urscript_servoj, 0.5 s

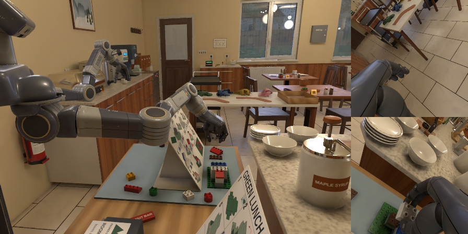R joints 26 84 -78 56 42 -82 73, 698 -256 165, 5 3 -100, 73 -68 2, 25, tips 13 27 124, 23 67 125, 6 67 125, -11 43 56, -22 42 51. L joints 28 87 2 51 4 -101 -7, 620 470 357, 0 0 -100, -94 -34 0, 96, tips 15 12 123, 21 -106 124, 4 -106 125, -13 -107 122, -28 -104 102. Torso joints 547. Base. Camera 15 -914 548, 56 77 -29, 80 -60 -3
servoj([0.4483, 1.4644, -1.3531, 0.9783, 0.7415, -1.4327, 1.2815]) # right
rq_move(187) # right
set_thumb([0.013, 0.027, 0.124]) # right
set_index([0.023, 0.067, 0.125]) # right
set_middle([0.006, 0.067, 0.125]) # right
set_ring([-0.011, 0.043, 0.056]) # right
set_little([-0.022, 0.042, 0.051]) # right
servoj([0.4923, 1.5136, 0.0326, 0.8931, 0.0651, -1.7658, -0.1240]) # left
rq_move(0) # left
set_thumb([0.015, 0.012, 0.123]) # left
set_index([0.021, -0.106, 0.124]) # left
set_middle([0.004, -0.106, 0.125]) # left
set_ring([-0.013, -0.107, 0.122]) # left
set_little([-0.028, -0.104, 0.102]) # left
set_torso([0.547])
set_base([0.000, 0.000, 0.0000])

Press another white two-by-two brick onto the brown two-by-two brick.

servoj([0.4459, 1.3786, -1.4175, 0.8883, 0.7095, -1.3376, 1.2624]) # right
rq_move(226) # right
set_thumb([0.016, 0.056, 0.113]) # right
set_index([0.021, 0.052, 0.120]) # right
set_middle([0.005, 0.051, 0.119]) # right
set_little([-0.022, 0.042, 0.052]) # right
servoj([0.4923, 1.5106, 0.0326, 0.8961, 0.0651, -1.7658, -0.1241]) # left
set_torso([0.548])
set_base([0.000, 0.000, 0.0001])
